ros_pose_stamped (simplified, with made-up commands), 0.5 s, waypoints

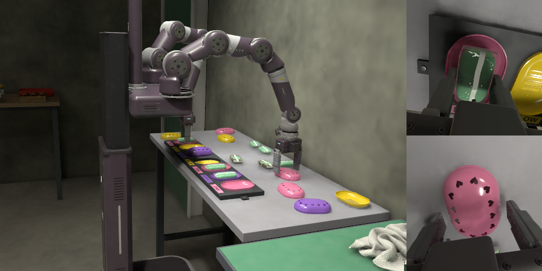R 493 -280 31, 0 0 -100, -99 -16 0, 90. L 232 258 39, 0 -1 -100, 0 -100 1, 49. Base. Camera -327 -1597 520, 32 92 -23, 94 -33 3
right_pose: {position: {x: 0.4927, y: -0.2797, z: 0.0313}, orientation: {x: -0.761, y: 0.648, z: 0.002, w: 0.001}}
right_gripper: {position: 0.0902}
left_pose: {position: {x: 0.2322, y: 0.2581, z: 0.0393}, orientation: {x: 1.000, y: 0.002, z: 0.001, w: 0.003}}
left_gripper: {position: 0.0487}
base: {forward: 0.0000, left: 0.0000, turn_left: 0.000}

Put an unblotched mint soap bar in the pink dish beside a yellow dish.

right_pose: {position: {x: 0.4925, y: -0.2795, z: 0.0199}, orientation: {x: -0.765, y: 0.644, z: -0.002, w: 0.002}}
right_gripper: {position: 0.0702}
left_pose: {position: {x: 0.2318, y: 0.2579, z: 0.0300}, orientation: {x: 1.000, y: -0.004, z: -0.001, w: 0.002}}
left_gripper: {position: 0.0637}
base: {forward: 0.0000, left: -0.0006, turn_left: 0.000}
